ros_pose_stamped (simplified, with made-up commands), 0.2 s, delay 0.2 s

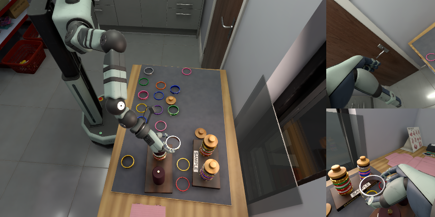R 402 -723 178, 72 9 -68, 13 -99 0, 35, tips 12 7 104, 13 71 105, 5 38 53, -8 36 47. L 498 8 432, 0 0 -100, -100 0 0, 81, tips 13 10 103, 18 -89 104, 3 -89 105, -11 -90 102. Base. Camera 312 -1023 893, 11 55 -83, 98 -18 1
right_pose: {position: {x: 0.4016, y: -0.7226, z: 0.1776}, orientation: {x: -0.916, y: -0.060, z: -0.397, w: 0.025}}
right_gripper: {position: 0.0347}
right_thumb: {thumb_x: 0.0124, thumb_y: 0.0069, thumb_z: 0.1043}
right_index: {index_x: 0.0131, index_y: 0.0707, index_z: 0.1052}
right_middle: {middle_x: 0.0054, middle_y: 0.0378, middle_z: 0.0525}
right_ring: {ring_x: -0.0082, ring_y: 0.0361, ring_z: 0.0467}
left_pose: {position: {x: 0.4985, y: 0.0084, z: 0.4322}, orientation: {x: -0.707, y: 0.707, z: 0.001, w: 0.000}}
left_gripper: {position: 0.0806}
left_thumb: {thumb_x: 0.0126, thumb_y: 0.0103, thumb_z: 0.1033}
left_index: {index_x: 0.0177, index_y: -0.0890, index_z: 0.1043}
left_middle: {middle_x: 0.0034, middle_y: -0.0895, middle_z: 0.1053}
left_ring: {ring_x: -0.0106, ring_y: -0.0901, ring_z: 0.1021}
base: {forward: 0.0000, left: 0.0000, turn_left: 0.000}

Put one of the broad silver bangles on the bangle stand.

right_pose: {position: {x: 0.3391, y: -0.8003, z: 0.1787}, orientation: {x: -0.915, y: -0.059, z: -0.399, w: 0.019}}
right_gripper: {position: 0.0196}
right_thumb: {thumb_x: 0.0128, thumb_y: 0.0180, thumb_z: 0.1038}
right_index: {index_x: 0.0139, index_y: 0.0586, index_z: 0.1043}
right_ring: {ring_x: -0.0082, ring_y: 0.0361, ring_z: 0.0466}
left_pose: {position: {x: 0.4987, y: 0.0084, z: 0.4321}, orientation: {x: -0.707, y: 0.707, z: 0.001, w: 0.001}}
base: {forward: 0.0001, left: 0.0000, turn_left: 0.000}
